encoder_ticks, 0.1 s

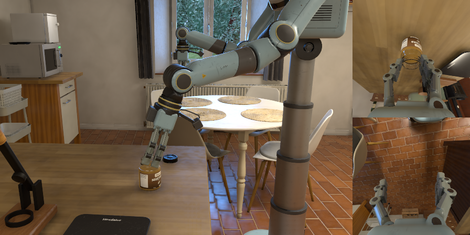R joints 28 0 83 0 -111 0, 515 -241 180, 0 0 -100, 0 100 0, 104. L joints 32 33 40 33 -58 -13, 544 593 82, 33 9 -94, -24 97 1, 43. Torso joints 733. Camera 397 1395 412, 9 -96 -25, -100 -9 0
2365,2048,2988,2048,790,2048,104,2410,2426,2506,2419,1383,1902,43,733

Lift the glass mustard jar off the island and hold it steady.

2365,2048,2988,2048,790,2048,104,2410,2426,2506,2419,1383,1901,32,733
